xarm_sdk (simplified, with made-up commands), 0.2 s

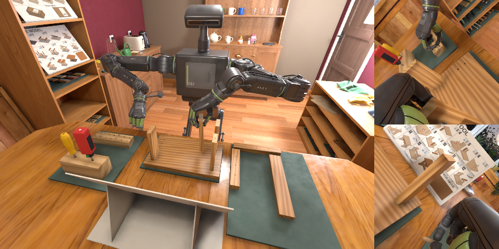R 404 -234 877, 28 -4 -96, 90 36 25, 0, tips 18 37 106, 19 52 108, 6 43 68, -10 41 60, -21 40 55. L 430 68 983, 8 0 -100, -1 100 0, 11, tips 15 -33 124, 17 -60 126, 4 -59 126, -13 -57 120, -28 -54 109. Base. Camera 1055 164 1397, -81 -20 -56, -24 97 0
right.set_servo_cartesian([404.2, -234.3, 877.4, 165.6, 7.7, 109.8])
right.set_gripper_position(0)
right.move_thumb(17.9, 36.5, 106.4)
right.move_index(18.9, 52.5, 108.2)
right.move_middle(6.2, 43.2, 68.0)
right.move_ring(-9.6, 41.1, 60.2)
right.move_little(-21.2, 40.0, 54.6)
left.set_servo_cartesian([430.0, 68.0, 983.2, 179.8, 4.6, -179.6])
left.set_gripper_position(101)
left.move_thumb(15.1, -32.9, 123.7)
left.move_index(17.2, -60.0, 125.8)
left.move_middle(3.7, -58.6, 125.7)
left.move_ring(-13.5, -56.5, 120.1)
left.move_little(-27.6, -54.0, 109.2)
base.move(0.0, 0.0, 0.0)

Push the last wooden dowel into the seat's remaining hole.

right.set_servo_cartesian([407.9, -251.8, 876.7, 165.1, 15.3, 114.7])
right.move_thumb(18.0, 38.6, 105.8)
right.move_index(19.2, 49.8, 106.7)
right.move_middle(6.1, 43.3, 68.7)
right.move_ring(-9.7, 41.3, 60.1)
right.move_little(-20.7, 40.0, 54.2)
left.set_servo_cartesian([430.0, 68.1, 983.2, 179.9, 4.6, -179.6])
left.set_gripper_position(0)
left.move_thumb(17.6, -67.9, 106.7)
left.move_index(19.3, -37.3, 116.1)
left.move_middle(3.9, -50.4, 121.9)
left.move_ring(-12.5, -53.2, 118.5)
left.move_little(-27.4, -54.0, 109.2)
base.move(-0.1, 0.0, 0.0)
